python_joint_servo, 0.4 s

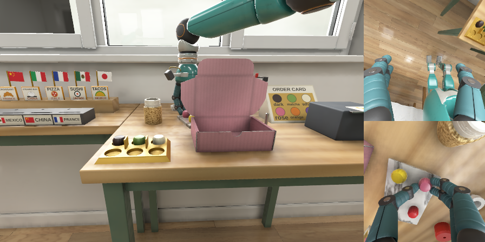R joints 110 52 -83 52 98 -82 4, 672 -267 32, 0 0 -100, 94 35 0, 21, tips 0 -19 145, 12 20 146, -12 18 147. L joints 122 80 -63 116 -66 103 -22, 431 211 243, 0 0 -100, 0 -100 0, 126, tips 0 75 145, 12 -74 147, -12 -74 147. Torso joints 363. Base. Head -23 18. Camera 178 -37 169, 88 -37 -30, -39 -92 0
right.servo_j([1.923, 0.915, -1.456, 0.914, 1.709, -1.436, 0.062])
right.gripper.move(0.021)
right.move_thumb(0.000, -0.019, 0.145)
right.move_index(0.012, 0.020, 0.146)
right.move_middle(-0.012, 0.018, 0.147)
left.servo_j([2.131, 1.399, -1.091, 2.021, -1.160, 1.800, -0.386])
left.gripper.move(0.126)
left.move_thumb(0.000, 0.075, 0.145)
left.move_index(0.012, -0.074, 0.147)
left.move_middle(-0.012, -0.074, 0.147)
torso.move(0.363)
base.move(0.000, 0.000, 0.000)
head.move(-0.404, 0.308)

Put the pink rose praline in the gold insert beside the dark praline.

right.servo_j([1.952, 0.929, -1.444, 0.935, 1.709, -1.472, 0.076])
right.gripper.move(0.006)
right.move_thumb(0.000, -0.016, 0.144)
right.move_index(0.012, 0.014, 0.145)
right.move_middle(-0.012, 0.015, 0.146)
